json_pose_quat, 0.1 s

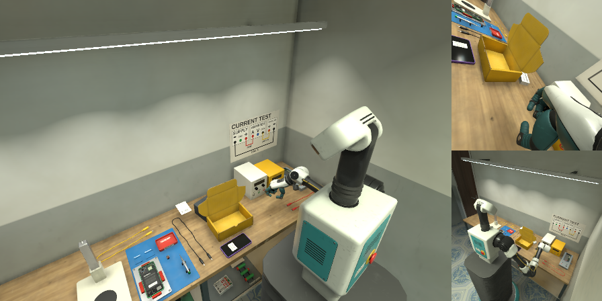R 469 -323 96, 10 11 -99, 79 59 15, 12, tips 17 28 106, 17 66 108, 7 43 74, -10 40 66, -21 39 60. Base. Camera -181 488 999, 70 -52 -50, -61 -79 -4
{"arm": {"position": [0.469, -0.323, 0.096], "rotation": [0.021, 0.448, 0.891, 0.073], "gripper": 0.012, "thumb": [0.017, 0.028, 0.106], "index": [0.017, 0.066, 0.108], "middle": [0.007, 0.043, 0.074], "ring": [-0.010, 0.040, 0.066], "little": [-0.021, 0.039, 0.060]}, "base": [0.000, 0.000, 0.000]}

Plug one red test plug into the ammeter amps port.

{"arm": {"position": [0.465, -0.355, 0.089], "rotation": [-0.008, 0.518, 0.851, 0.087], "thumb": [0.018, 0.028, 0.106], "middle": [0.007, 0.044, 0.073]}}
